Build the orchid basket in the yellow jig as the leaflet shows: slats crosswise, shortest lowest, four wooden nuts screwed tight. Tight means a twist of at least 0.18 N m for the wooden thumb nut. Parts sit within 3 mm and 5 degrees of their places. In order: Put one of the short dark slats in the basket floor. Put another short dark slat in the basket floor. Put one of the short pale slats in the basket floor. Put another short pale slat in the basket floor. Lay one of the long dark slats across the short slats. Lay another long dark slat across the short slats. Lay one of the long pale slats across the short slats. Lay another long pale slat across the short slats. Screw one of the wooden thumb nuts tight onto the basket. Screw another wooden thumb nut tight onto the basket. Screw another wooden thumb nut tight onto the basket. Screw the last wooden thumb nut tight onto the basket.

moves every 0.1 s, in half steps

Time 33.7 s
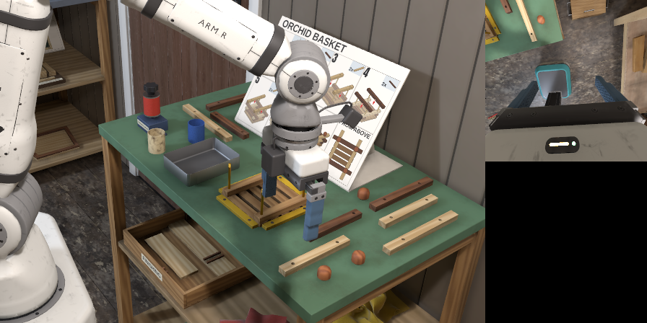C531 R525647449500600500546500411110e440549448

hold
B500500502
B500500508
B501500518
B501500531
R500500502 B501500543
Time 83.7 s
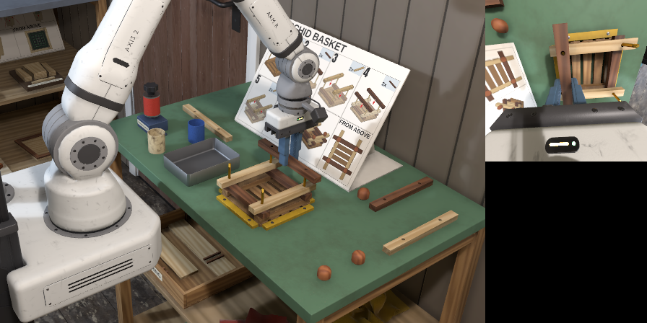C531 R533688554500600500420500441019e479559525

R500542500
R500534500
R500518500
hold
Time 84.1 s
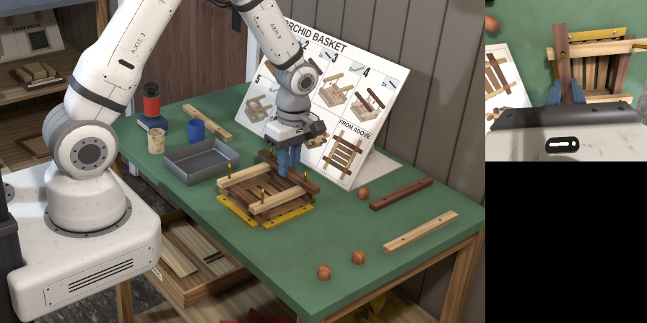C531 R534694554500600500419500441019e483562527

hold
hold
R500500500
R500500500500500500523
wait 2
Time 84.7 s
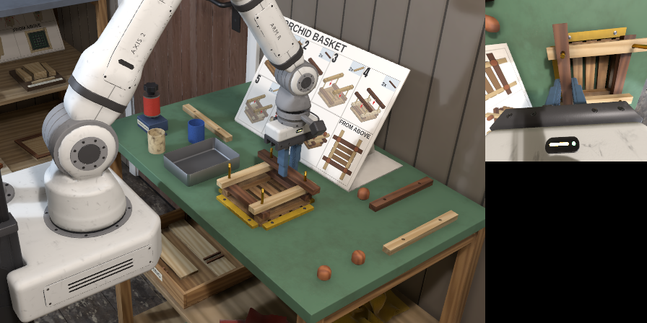C531 R534694554500600500419500441023e483562527

hold
hold
hold
hold
hold
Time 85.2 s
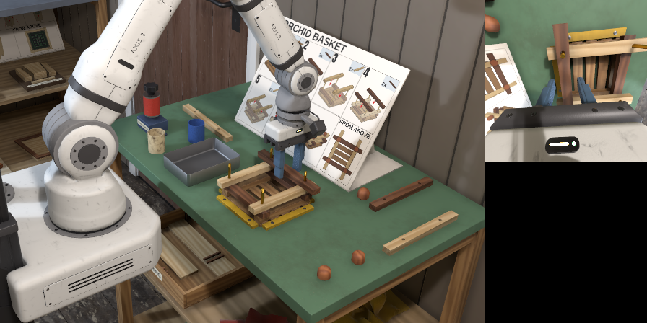C531 R534694554500600500419500441042e483562527

R504480496500498500500
R509458489500494500500
R528442471500480500500
R548438454500466500500
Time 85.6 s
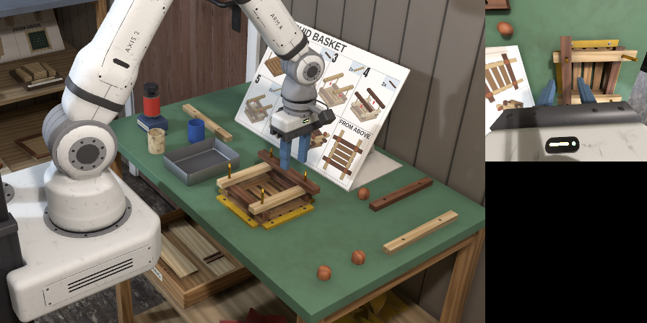C531 R537686550500600500426500433042e480559524

R571444441500452500500
R585454438500442500503
R598468445500432500500
R605478459500426500500
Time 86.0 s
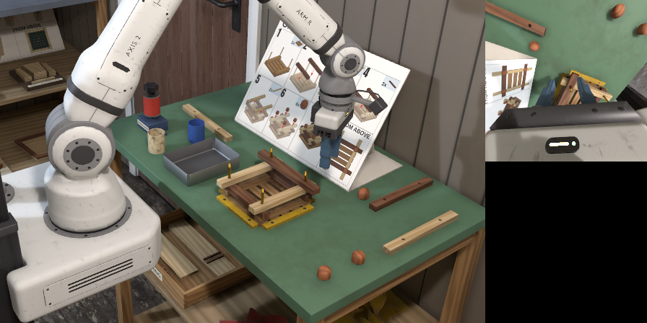C531 R556677538500600501461501408042e484560517

R610490478498422500500
R610500496498422500503
R610514518500424500503
R608526535500426498500
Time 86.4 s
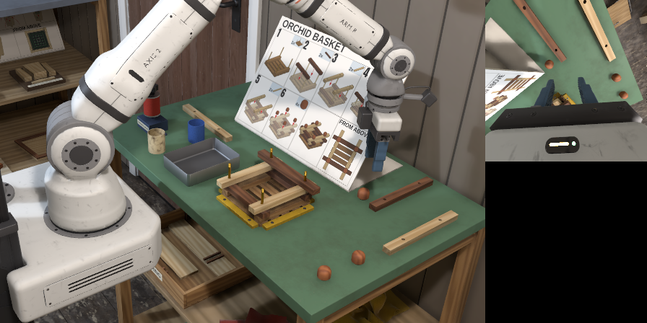C531 R576677538499600500509500400045e499570518

R599538551500430498500
R588548560500438498500
R569560558500450500500
R552566548500464500500
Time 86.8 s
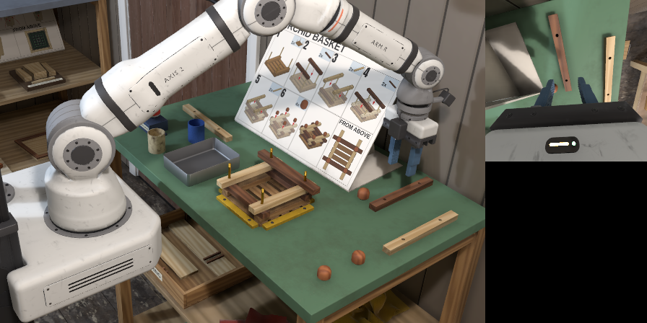C531 R595687549499600500551500414045e514588525

R531560531502478498500
R513546515502490498500
R503524506
hold
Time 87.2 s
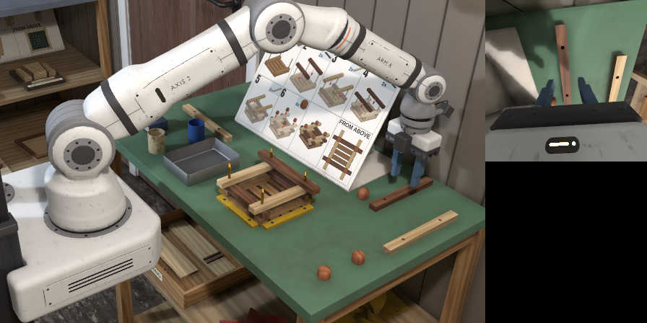C531 R599697553500600500560500420045e519597528

hold
hold
hold
hold
R500520500
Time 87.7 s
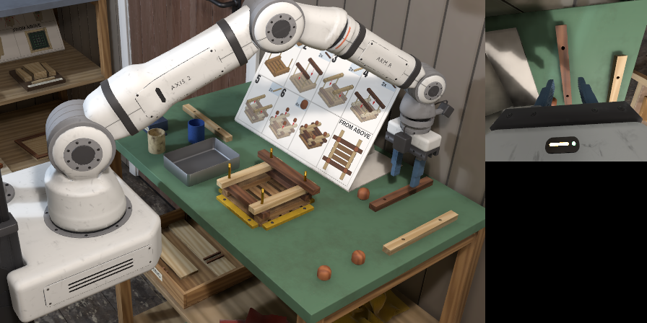C531 R599697554500600500560500420045e519597528

R502540502
R502550504
R500542502500502500460
R498526500500502500460
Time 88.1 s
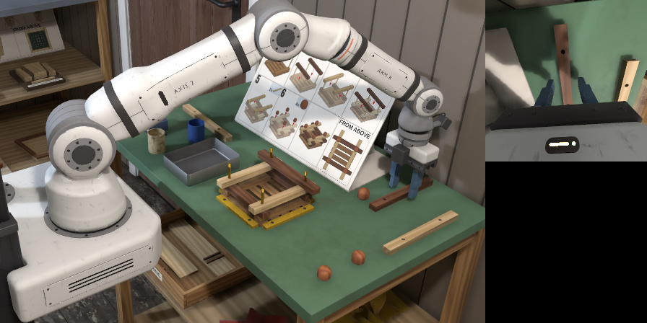C531 R599704554500600500559500420045e521602529

R500514500500500500460
R502506500500500498460
hold
R498498500500500500500
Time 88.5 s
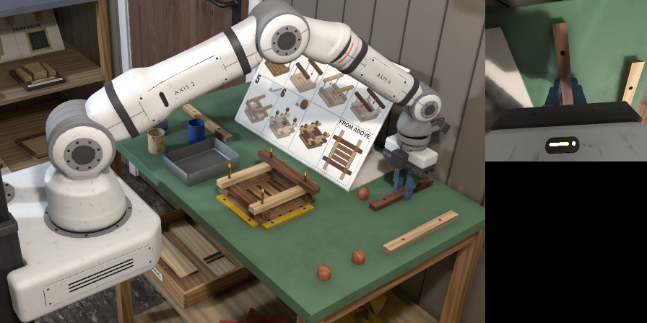C531 R599707554500600500559500419019e522603529

hold
hold
hold
hold
R497478494500502500500
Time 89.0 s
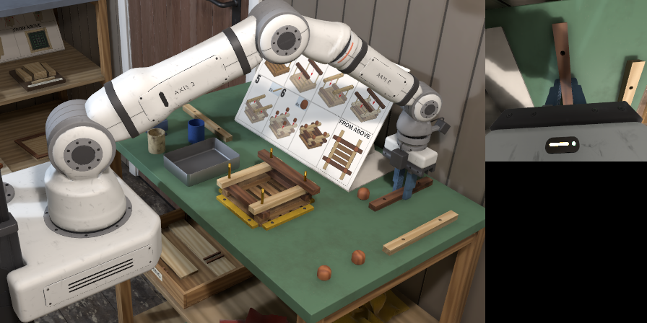C531 R599707554500600500559500419019e522603529

R491454489500506500500
R473432472500514500500
R454426456500526500500
R434430440500536500500
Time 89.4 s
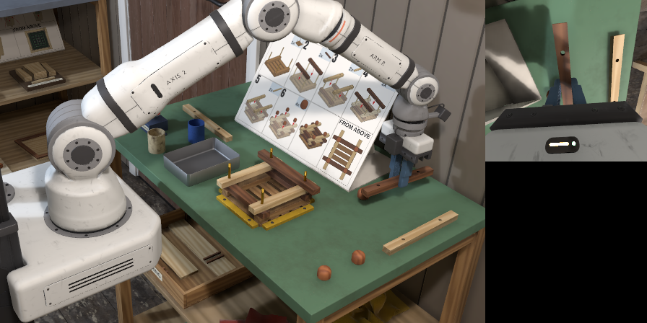C531 R592694547500600500547500412019e516591525

R418438433500544500500
R408450432500552500500
R400458439500556502500
R391468446500558502500
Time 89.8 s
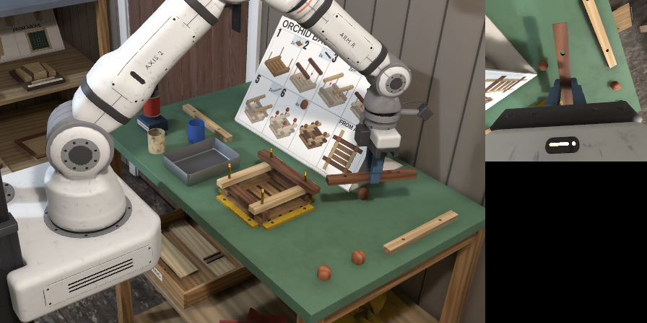C531 R573684534501600501512501401019e501572517

R386474456498558502500
R381478468498560502500
R378484481500562502500
R375490495500562502500
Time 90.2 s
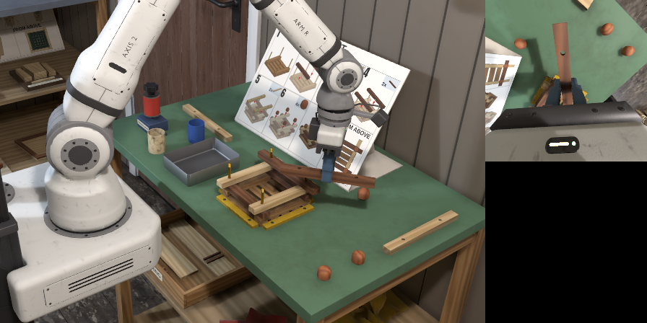C531 R548680527500600500468500405019e483559512

R374494505500560500500
R377498519500558500500
R380504529500556502500
R391508536500550502500
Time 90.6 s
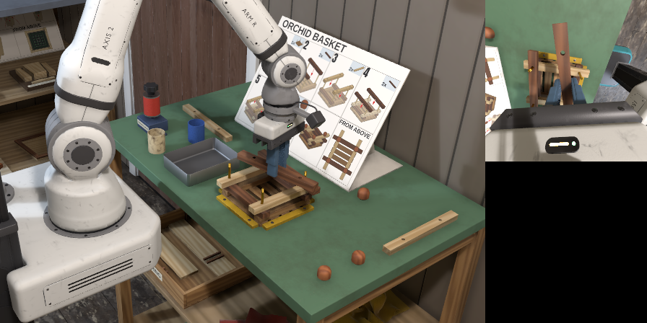C531 R523680531500600500433500426019e466551512

R407512536500542502500
R434516530500530502500
R460518520500520502500
R481514512
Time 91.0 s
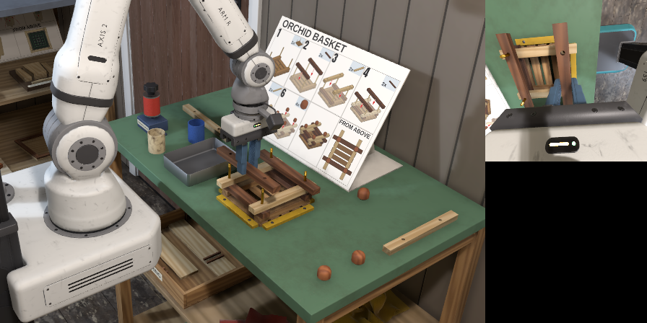C531 R510683537500600500419500441019e459549513

hold
hold
hold
R502502498
R502506498
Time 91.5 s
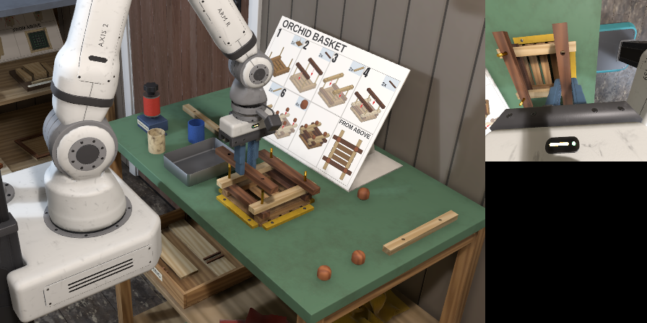C531 R510683537499600500419500441019e460550513

R500512498
R500520500
R500532500
R500542500
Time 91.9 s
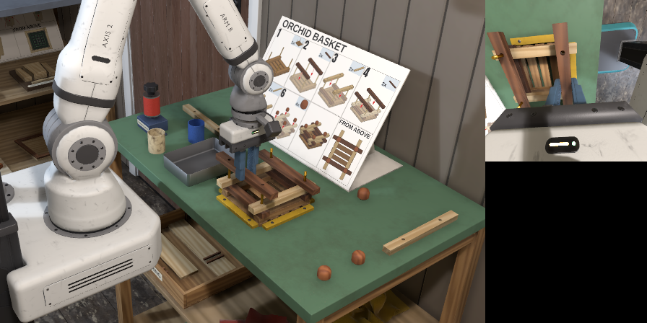C531 R510688537500600500419499441019e464551515

R500542500
R500534500
R500518500
hold
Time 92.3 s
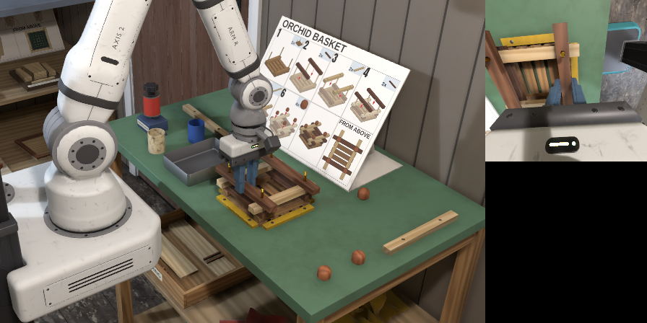C531 R510694536499600500419499441019e470553518

hold
hold
R500502500500500500523
hold
hold
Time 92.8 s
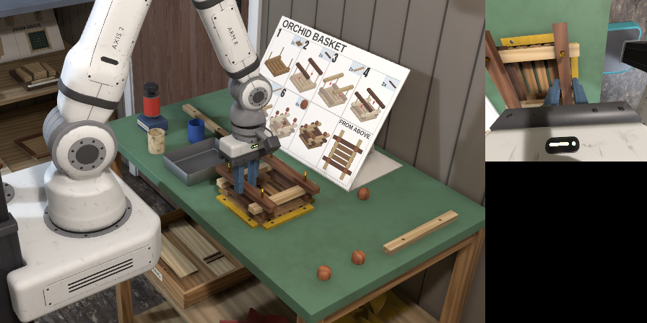C531 R510695536500600500419500441028e470554518

hold
hold
hold
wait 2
R500478500
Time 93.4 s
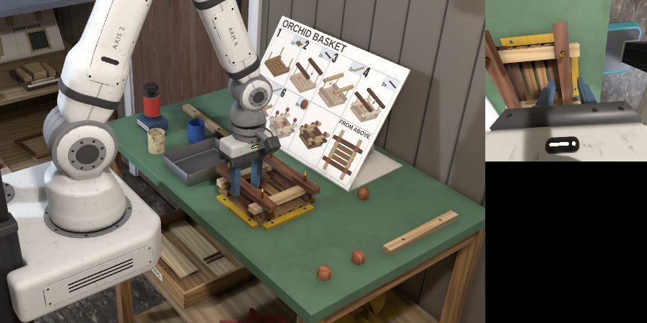C531 R510695537500600500419500441042e470554518

R498458504
R486448521
R474454543
R460462574
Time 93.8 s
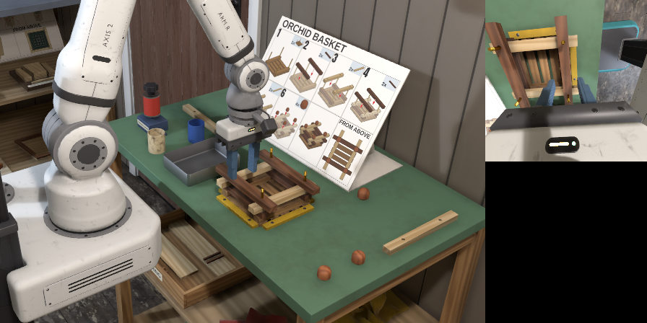C531 R507686541500600500419500441042e461550516

R449472599
R444480613
R446488619500502500500
R453494621
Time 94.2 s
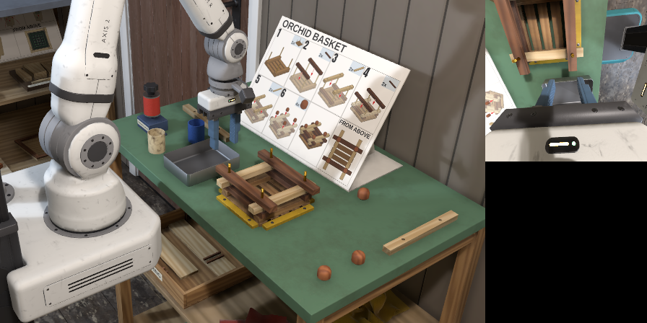C531 R496681563500600499419500441042e455550522

R457500624502500500503
R463504628
R467508627
R473512629502502502500
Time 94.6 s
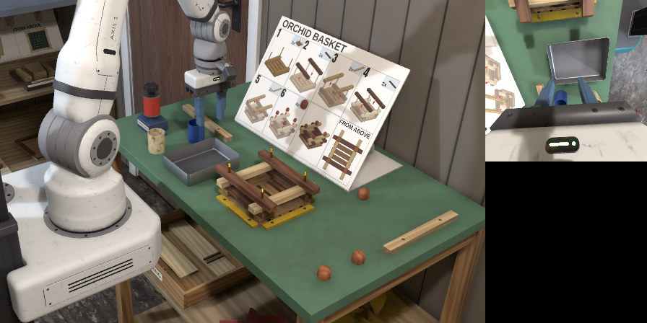C531 R488681589501600499419500441045e455554535

R479516628
R485522630
R491530627
R497540619
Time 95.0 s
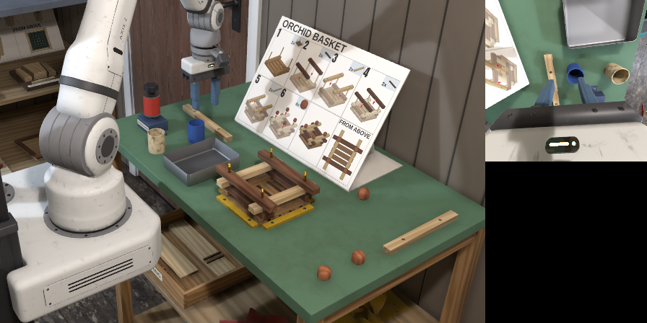C531 R484685615500600500419500442045e458563553

R499548602
R500548570
R501544538
R501526514
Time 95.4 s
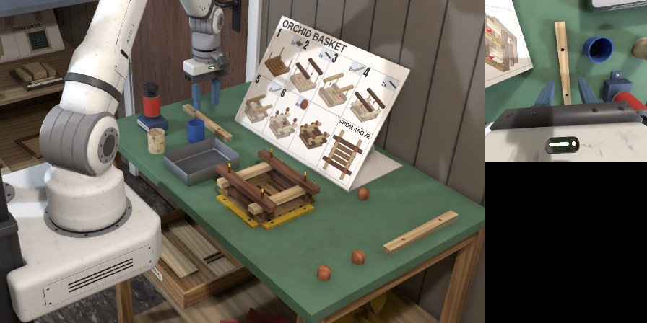C531 R484695630500600500419500442045e460573566

hold
hold
hold
R502522500
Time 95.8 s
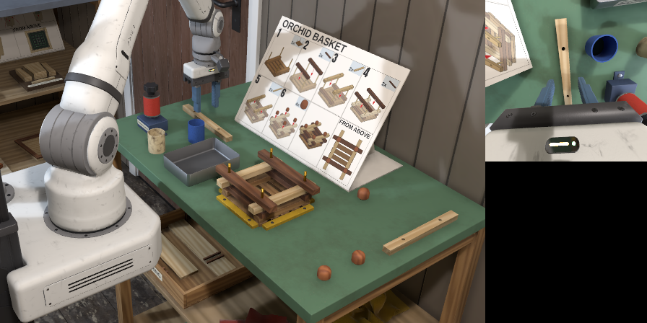C531 R484696631500600500419500442045e460574567

R500542500
R500552500
R500542500500502500460
R500528498500502500460
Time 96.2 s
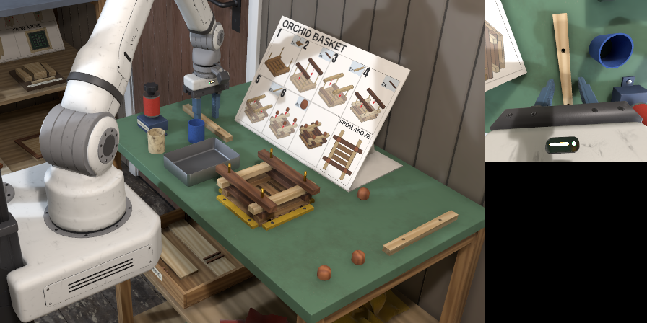C531 R484705631500600500418500442045e462578571

R500514500500500500460
R500506500500500500464
hold
hold
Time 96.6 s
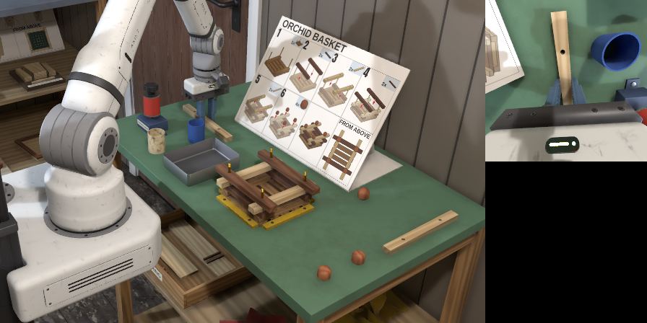C531 R484707631500600500418500442019e462579572

hold
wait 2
R502478496500496500500
R507456489500492500500
R524436472500480500500
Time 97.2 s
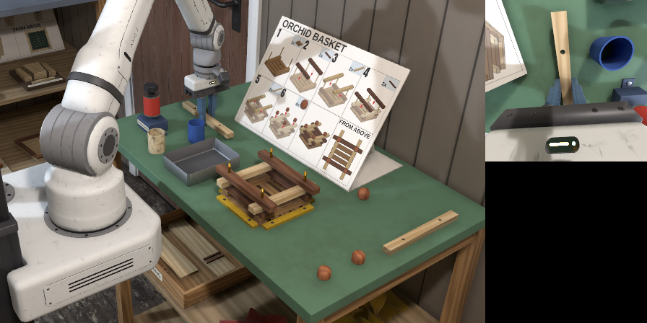C531 R485703630500600500420500440019e462577569

R538430452500468500500
R552432431500454500500
R559442414500444500500
R560456404498438500500
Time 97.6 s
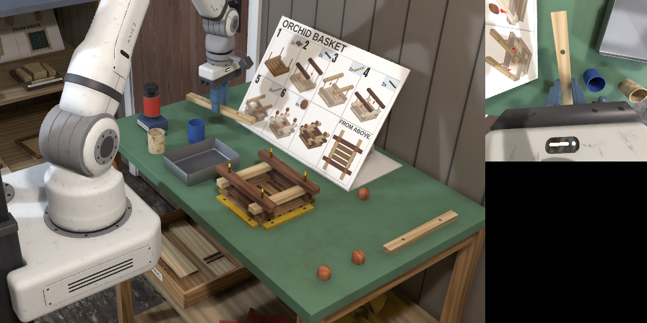C531 R495689617500600501442501419019e464567556

R555466401498434500500
R549472397498434500500
R545478394498434500500
R539484392498434500500
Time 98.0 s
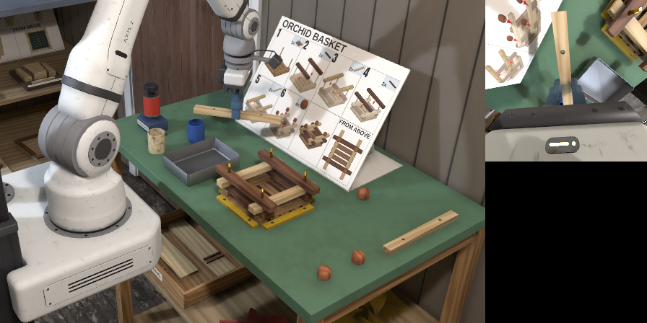C531 R506683596500600500485500401019e466559542

R534488391498434500500
R526492387500434500500
R520496386500436500500
R513502394498440500500
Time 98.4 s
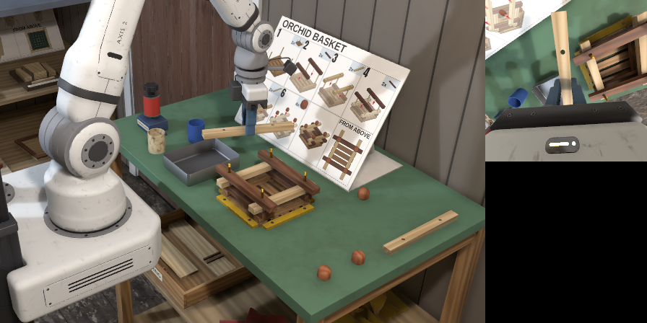C531 R512681573500600501532501405019e465554529

R508506409498448498500
R506508433498462498500
R502508456500476500500
R500506478500488500500
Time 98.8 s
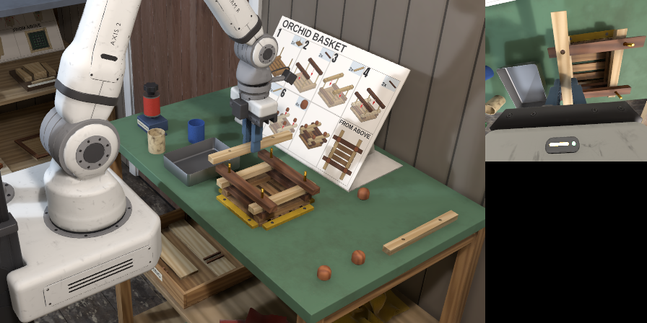C531 R513682559500600500557500418019e464552523

hold
hold
hold
R500504498
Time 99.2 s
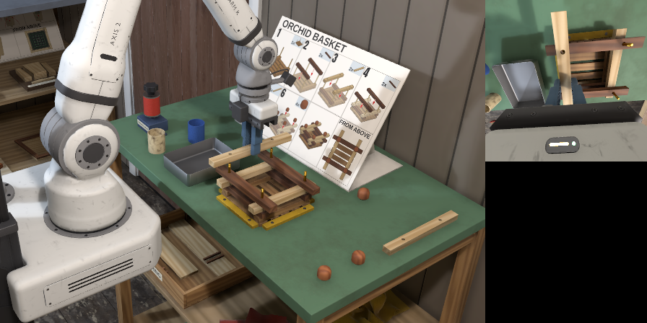C531 R513683557500600500559500419019e464552523

R500508496
R500512496
R500514498
R500520500
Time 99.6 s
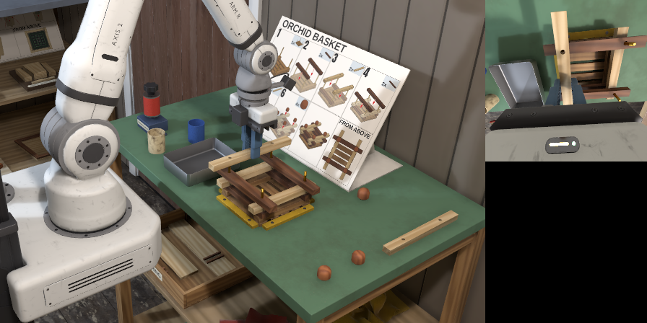C531 R513685556500600500559500419019e466553523

R500526502
R500528500
R500522500
R500512500
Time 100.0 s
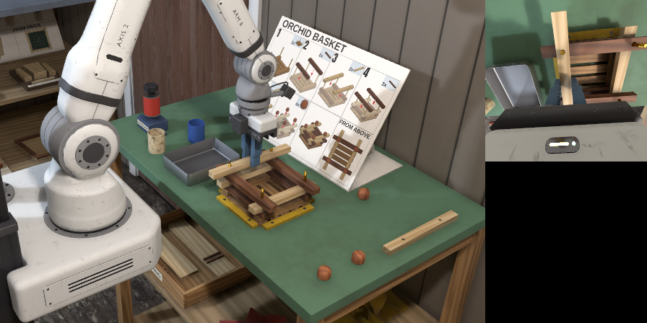C531 R513691557500600500559500419019e470555526

hold
hold
R500502500500500500523
hold
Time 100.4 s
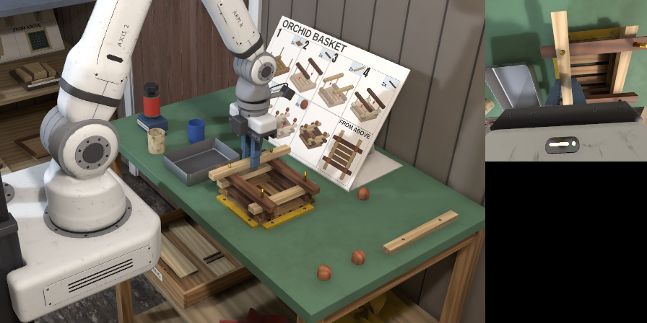C531 R513691557500600500559500419022e470555526

hold
hold
hold
hold
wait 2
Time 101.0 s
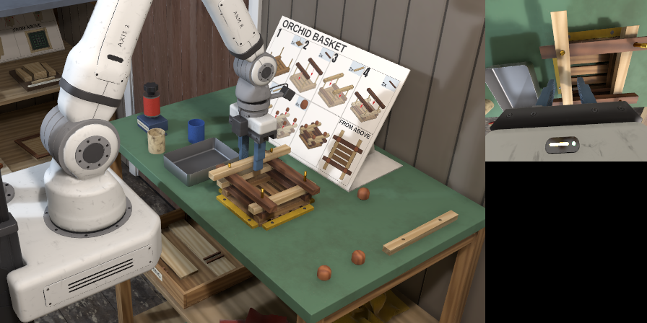C531 R513691557500600500559500419042e470555526

R508482495
R521462490
R548452478
R575454467
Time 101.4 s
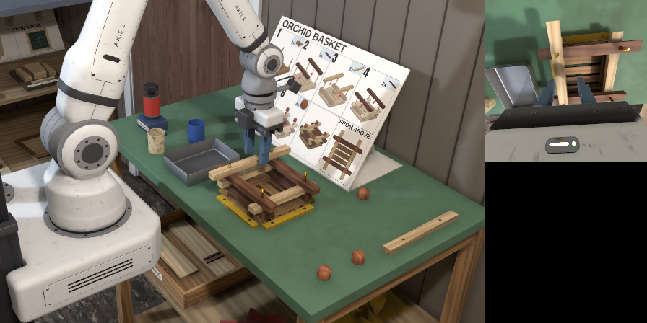C531 R518685554500600500559500419042e468554523

R597462459
R604472455
R608480450
R610488450498500500503
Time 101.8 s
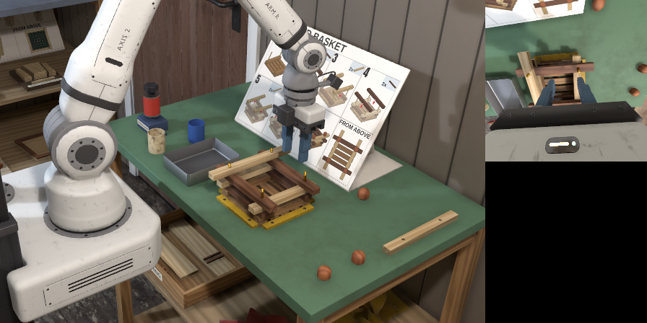C531 R539679546500600501559501419042e476556519

R612494450
R612500452
R612504452
R610508452
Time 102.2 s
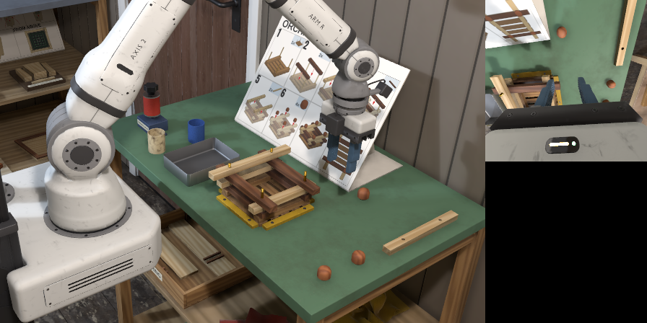C531 R559678537499600500559500419045e490564516

R610514452
R610520452
R608530452
R604538455500498498500
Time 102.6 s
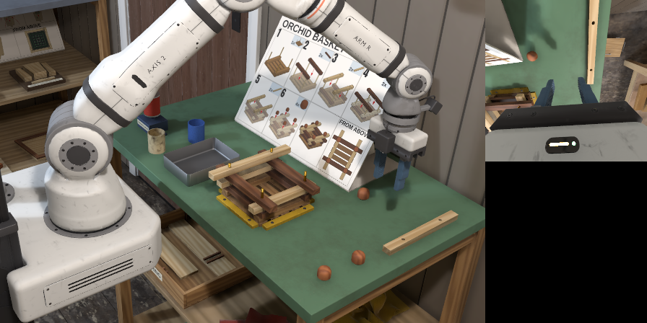C531 R585682526499600500559500420045e506576513

R591550460
R573558467
R546556480
R523544492
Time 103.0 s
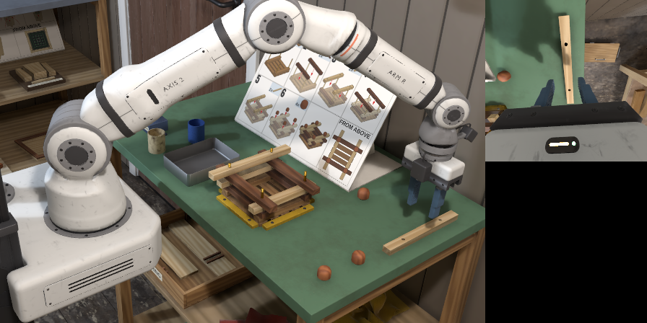C531 R601693519499600500560500420045e519591510

R506524499
R500508500
hold
hold
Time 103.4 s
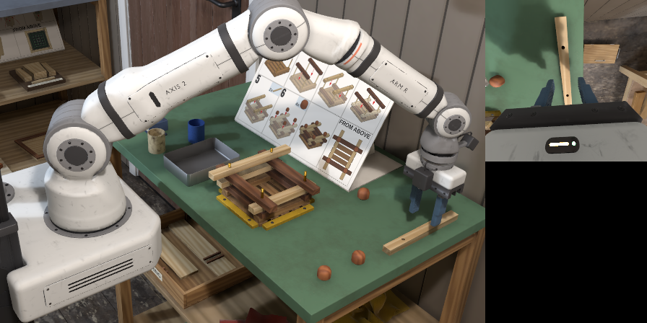C531 R602696519500600500560500420045e520593510

R502520502
R502540504500502500500
R502550504
R502542502500500500460
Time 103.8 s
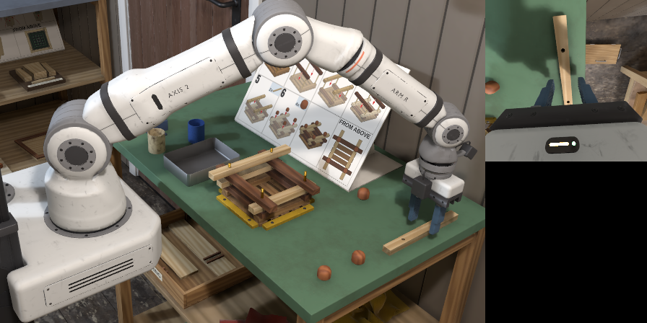C531 R602703519500600500559500420045e522597510

R500528500500500500460
R500514500500500500460
R500506500500500500460
hold
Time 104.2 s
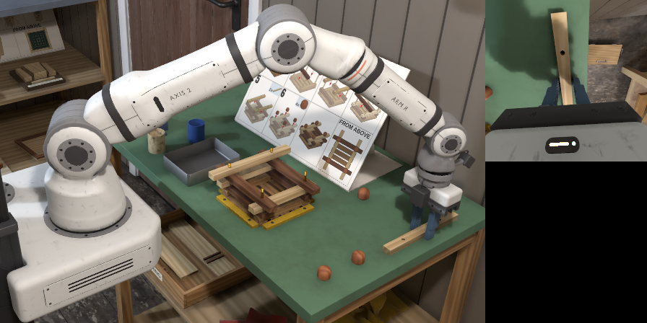C531 R602707519500600500559500420027e523599511

hold
hold
hold
hold
R492480499
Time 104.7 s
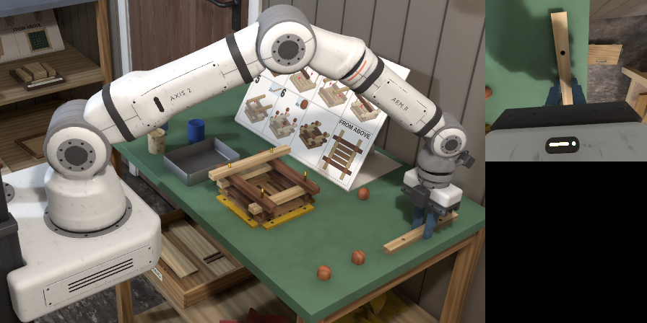C531 R602707519500600500559500420019e524600511

R480458496
R453440492
R425438491
R403444495
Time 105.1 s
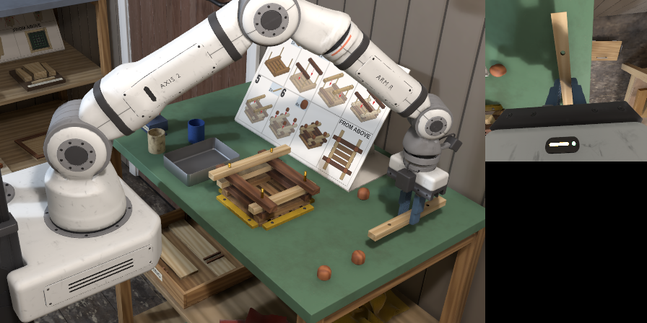C531 R591696517500600500559500420019e516587510

R389452498
R384462504
R382468510
R381472521
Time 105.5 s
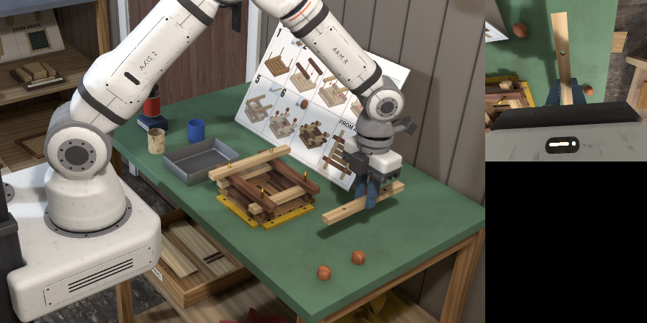C531 R567688519501600500559499420019e499569509

R382476529
R383482537
R387486542
R398488547
